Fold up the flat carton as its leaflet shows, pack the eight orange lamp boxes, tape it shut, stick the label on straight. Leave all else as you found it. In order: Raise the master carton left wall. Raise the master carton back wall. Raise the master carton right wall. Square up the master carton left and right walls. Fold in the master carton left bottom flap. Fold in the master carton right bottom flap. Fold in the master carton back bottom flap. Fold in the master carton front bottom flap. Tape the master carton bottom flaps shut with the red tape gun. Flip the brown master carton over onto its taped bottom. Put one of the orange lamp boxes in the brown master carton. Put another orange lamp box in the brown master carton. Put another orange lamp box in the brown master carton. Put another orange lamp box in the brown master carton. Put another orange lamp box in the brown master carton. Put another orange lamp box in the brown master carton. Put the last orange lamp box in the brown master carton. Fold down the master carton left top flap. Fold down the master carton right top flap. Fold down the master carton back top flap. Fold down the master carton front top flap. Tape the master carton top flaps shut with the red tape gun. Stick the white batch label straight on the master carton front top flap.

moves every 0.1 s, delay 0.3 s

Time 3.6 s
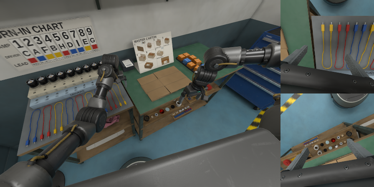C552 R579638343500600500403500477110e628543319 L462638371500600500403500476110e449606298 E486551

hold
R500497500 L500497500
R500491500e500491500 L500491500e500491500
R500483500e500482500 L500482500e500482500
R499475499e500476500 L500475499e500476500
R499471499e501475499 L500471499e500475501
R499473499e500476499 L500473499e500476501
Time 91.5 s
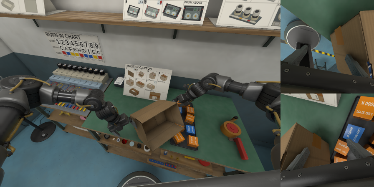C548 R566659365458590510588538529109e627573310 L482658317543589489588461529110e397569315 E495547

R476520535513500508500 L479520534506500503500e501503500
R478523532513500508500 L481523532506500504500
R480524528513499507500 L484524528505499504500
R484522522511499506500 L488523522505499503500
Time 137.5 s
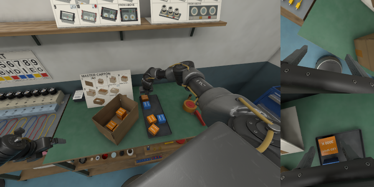C546 R512675416494594534598500520072e557577358 L389643293494594532588490546110e353546236 E471545

hold
R500500499501500500500
hold
hold
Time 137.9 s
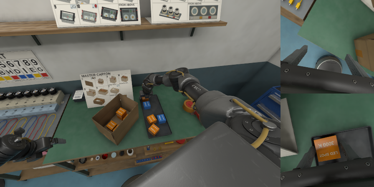C546 R512685415493594533598501520072e554584356 L390644293494595532588490546110e354546236 E471545

R500497500
R500485500
R499470500
R496455496500498500500e514466509
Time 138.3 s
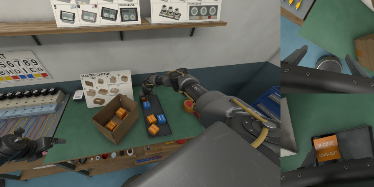C546 R512686415493594534598501520058e554585356 L390644293494594532588490546110e353546236 E471545

R492445489499495500500
R484440480498490499500
R477438473498486499500
R471439467499483499500
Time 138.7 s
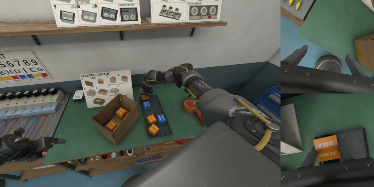C546 R512678415493594534598501520057e558577358 L390644293494595532588490546110e354546236 E471545

R468443463499483499500
R462452457499483499500
R457463452498483500500
R453477447499482500500e475483500
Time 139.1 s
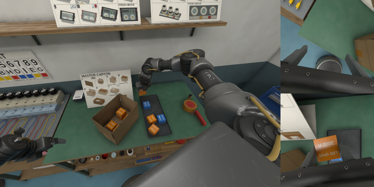C546 R503651405487594531593500537057e563561360 L390643293494595532588490546110e353546236 E471545

R451487445499483500500
R449495443500483500500
R449497444500483501500
R450500443501483501500
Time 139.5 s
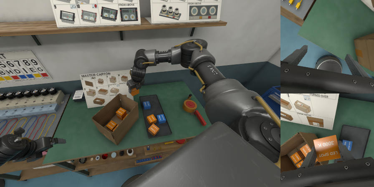C546 R489636390481594527583500555057e558551360 L390643293494594532588490546110e353546236 E471545

R452500445501484501500
R456499450501488501500e455497490
R462499457500493501500
R471499467
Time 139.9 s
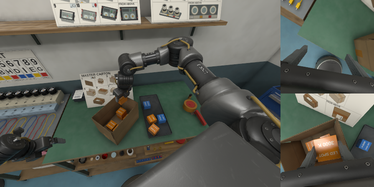C546 R469633367475594522568500574057e541550359 L390643293494594532588490546110e354545236 E471545

R480500476500499500500
R489499488
R497500496
hold
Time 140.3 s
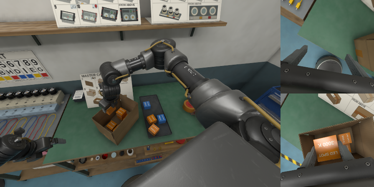C546 R451634346471594519556500583057e524550355 L390644293494594532588490546110e354546236 E471545

hold
hold
hold
R499515500
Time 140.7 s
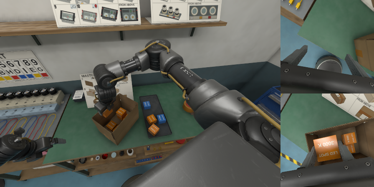C546 R448634343471594520556500583057e520550353 L390643293494594532588490546110e354546236 E471545

R499533500499499500500
R500549500
R500555501500500500500
R500555500
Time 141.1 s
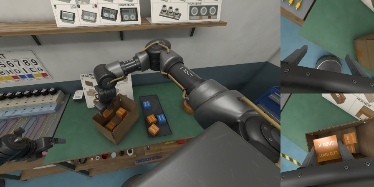C546 R447635343471594520556500583057e520551354 L390643293494594532588490546110e354546236 E471545

R500549499
R500537499
R501526499
R501513500
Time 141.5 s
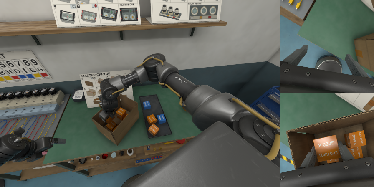C546 R447654343472594519555500583057e519567352 L390643293494594532588490546110e353546236 E471545

hold
hold
hold
R500500500
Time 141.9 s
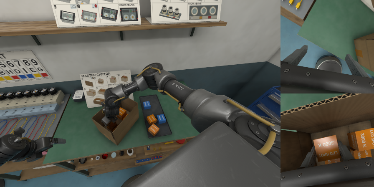C546 R447668343471594519555500583057e519575351 L390643293494594532588490546110e354546236 E471545

R500502500e498497500
R500504500e498500499
R500505500e499502499
R500506500
R501506499
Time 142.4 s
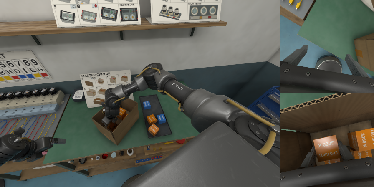C546 R447669343471594519555500583057e519575351 L390643293494594532588490546110e354546236 E471545

R500505499
R500505500
R500506500
R500506500
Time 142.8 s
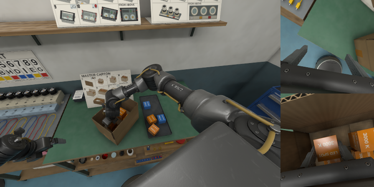C546 R447671343471594519555500583057e519576350 L390643293494594532588490546110e354546236 E471545

R500506500
R501505500
hold
hold
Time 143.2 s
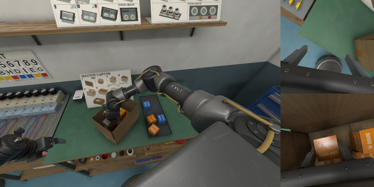C546 R447673343471594519555500583057e518578350 L390643293494594532588490546110e354546236 E471545

hold
R500501500500500500515
hold
hold
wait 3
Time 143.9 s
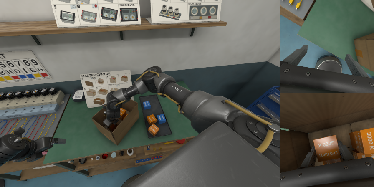C546 R447675343471594519555500583057e519579350 L390643293494594532588490546110e354546236 E471545

hold
hold
R500482500
R500464500
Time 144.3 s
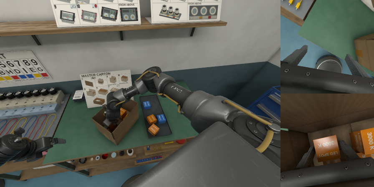C546 R447675343471594519555500583072e519579349 L390644293494595532588490546110e354546236 E471545

R500446500
R500436499
R502428500
R509428499499500499500e508446506
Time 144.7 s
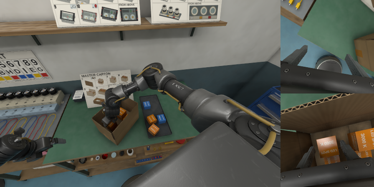C546 R447666343471594519555500583072e519575351 L390643293494595532588490546110e354546236 E471545

R531445498497501497500e521453508
R555466495495503495500e537468511
R572490494493504492500e546483512
R578506494492505491500e548487510
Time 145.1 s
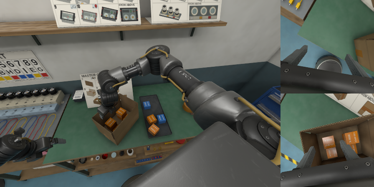C546 R450638343471594518555501583072e522556354 L390644293494594532588490546110e354546236 E471545

R578520493492505490500e548499509
R575528493492505490500e547510507
R571537492491505489500
R569542493491506489500
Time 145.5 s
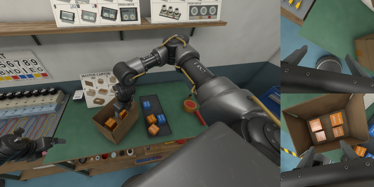C546 R477635340482598511560502580072e538546358 L389643293494594532588490546110e353546236 E471545

R567544493492506489500
R565544493493505490500
R554544494495504492500
R540542496497503494500
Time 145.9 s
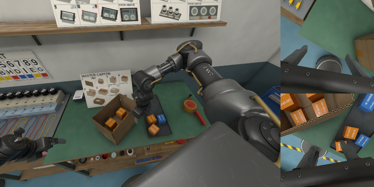C546 R506650338496600501566502575072e557553360 L390644293494594532588490546110e354546236 E471545

R522537498
R508529499
R501517500500500500500
hold
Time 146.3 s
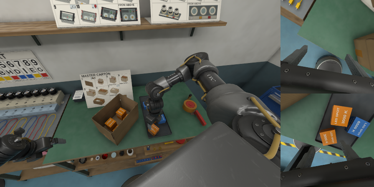C546 R526667335506600494570500571072e570566359 L389643293494594532588490546110e353546236 E471545

R499500500500500500500
hold
hold
R500514501
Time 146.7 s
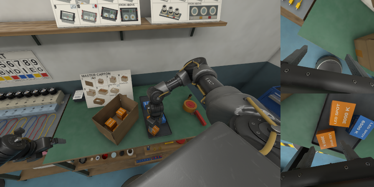C546 R527674335506600494570500571072e571572358 L390644293494594532588490546110e354546236 E471545

R500527501
R500531500500501500500
R500526500500501501476
R500516500
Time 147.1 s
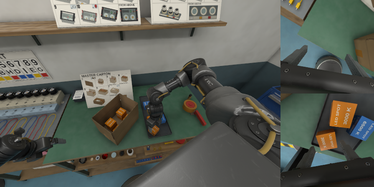C546 R527677336507600494570500571072e570573358 L390644293494594532588490546110e354546236 E471545

hold
hold
hold
hold
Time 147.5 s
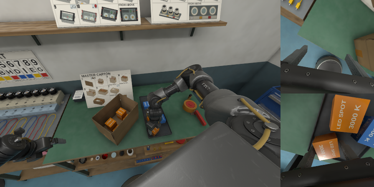C546 R527686335506600494571500571070e569580356 L390644293494594532588490546110e353546236 E471545

R500497500
R500484500
R499468500
R494452502500498500500
R486441506500496499500
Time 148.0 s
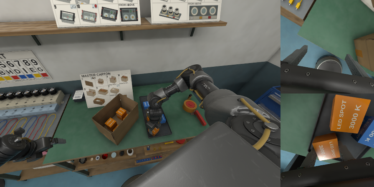C546 R527686335506600494571500571057e570580356 L390644293494594532588490546110e354546236 E471545

R476435510500494499500
R467433514500493499500e472444508
R461435516499493499500e465438504
R457438518499493499500e462438499
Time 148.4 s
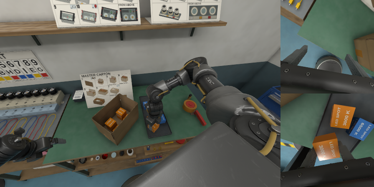C546 R524669337506600494569500572057e570569358 L389643293494594532588490546110e353546236 E471545

R447452522500494500500e454451495
R440470526500494500500e447470493
R439486526500494500500e445488492
R444495524500496500500e449497491
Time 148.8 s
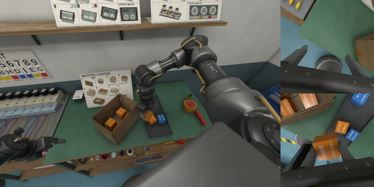C546 R510642343507600494562500578057e558546360 L390643293494594532588490546110e354546236 E471545

R456499519
R469500514501499501500
R485501507
R495500502
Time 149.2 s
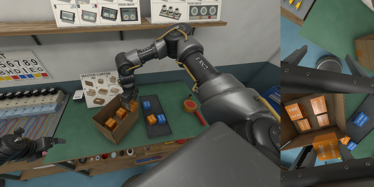C546 R486634353508600494556500583057e536538357 L390643293494595532588490546110e354546236 E471545

hold
hold
hold
R501519500
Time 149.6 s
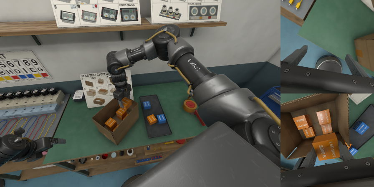C546 R478634357507600495555500583057e528539355 L390644293494594532588490546110e354546236 E471545

R502539501500500499500
R502557501
R500563501
R501564500
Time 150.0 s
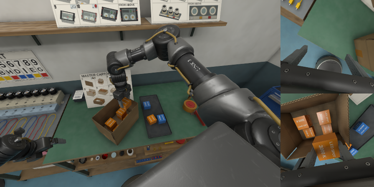C546 R477636357507600495555500583057e528541355 L390644293494594532588490546110e354546236 E471545

R500558500
R501545500
R500532499501500501515
R500516500
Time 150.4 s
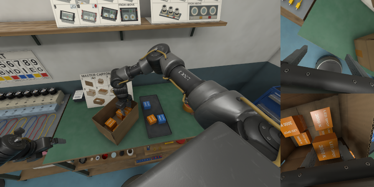C546 R478661357508599494555500583057e524558354 L390644293494595532588490546110e354546235 E471545

hold
hold
hold
R500500500
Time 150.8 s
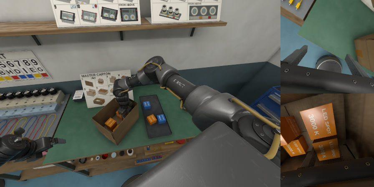C546 R478675357508600495555500583058e521569353 L390644293494594532588490546110e354546236 E471545

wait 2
R500482500
R500462500e507469505
R500442500
R501432499
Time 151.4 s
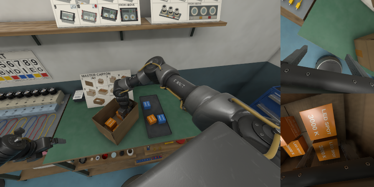C546 R478675357507600495555500583072e521569353 L390644293494594532588490546110e354546236 E471545

R504425499500496500500
R513427500500490500500
R537451500499478500500
R560483500499469500500e553476507
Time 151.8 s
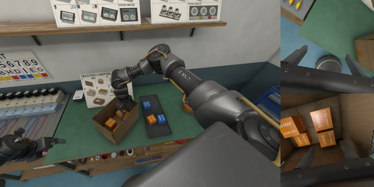C546 R478655357507600496555500583072e525553355 L390644293494595532588490546110e354546236 E471545

R570517500499464500500
R567538500500463500500
R560553500500463499500e547537508
R553558500500464499500e545550505
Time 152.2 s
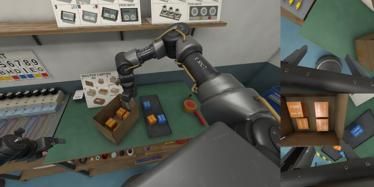C546 R491635357507600498531500595072e541537358 L390644293494594532588490546110e354546236 E471545

R543557500500468499500e537550502
R534553500500475499500
R519543500500485500500
R507533500e506531497
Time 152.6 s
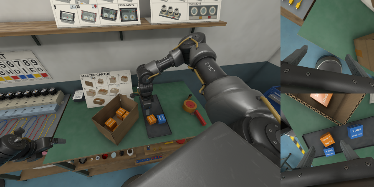C546 R515654357508600502480500598072e560549360 L390643293494594532588490546110e353546236 E471545

R500519500501499500500e503521498
Re501509499
hold
hold
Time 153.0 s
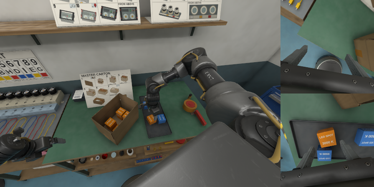C546 R525672357508600503457500590072e566564359 L389643293494594532588490546110e353546236 E471545

hold
R500513500
R500526500
R500531499
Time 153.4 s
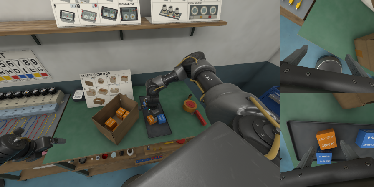C546 R525673357508600504457500590072e567566359 L390643293494594532588490546110e354546236 E471545

R500525500500500500476
R500515500
hold
hold
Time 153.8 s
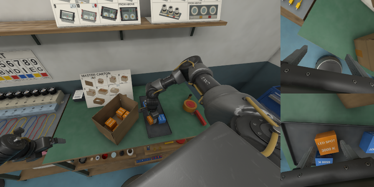C546 R525681357508600504457500590072e565571359 L390643293494594532588490546110e354546236 E471545

hold
hold
R500497500
R500484500
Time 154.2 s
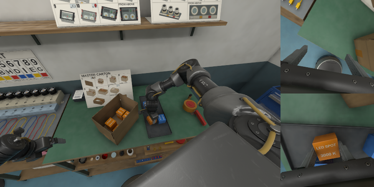C546 R525685357508600504457500590057e564574358 L390643293494594532588490546110e353546236 E471545

R499467500500502500500
R497448499500507500500
R495436497499514500500
R491427496499521500500e505453503
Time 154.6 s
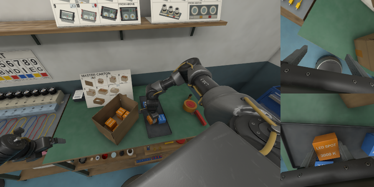C546 R525683357508600504457500590057e565573358 L390643293494595532588490546110e354546235 E471545

R485424494499526500500e498450501
R471429489499528500500e480447500
R456440483499529500500e460447498
R442461477499529499500e440460496
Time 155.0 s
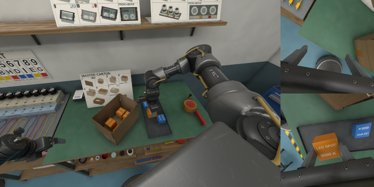C546 R522655356507600502478500598057e569558359 L389643293494595532588490546110e353546236 E471545

R430479473499529499500e429480494
R425493472499528499500e426498491
R425498472500527499500
R432500474500523500500
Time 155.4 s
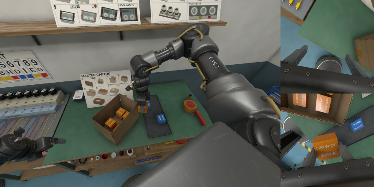C546 R503635349508600498518500598057e555538359 L389643293494594532588490546110e353546236 E471545

R441500476500517500500e444502481
R455500482500509501500e455494480
R467499488
R482499494
